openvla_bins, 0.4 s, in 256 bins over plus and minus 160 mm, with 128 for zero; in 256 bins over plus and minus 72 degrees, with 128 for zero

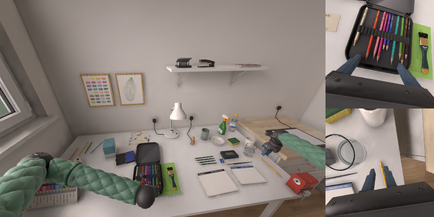R 816 359 912, -2 82 58, 99 -6 11, 26. L -88 492 688, -6 50 86, 99 -5 10, 104. Base. Camera 791, 0 -90 -43

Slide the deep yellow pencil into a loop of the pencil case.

130 129 128 128 128 128 59 128 127 128 128 128 128 240 128 128 128
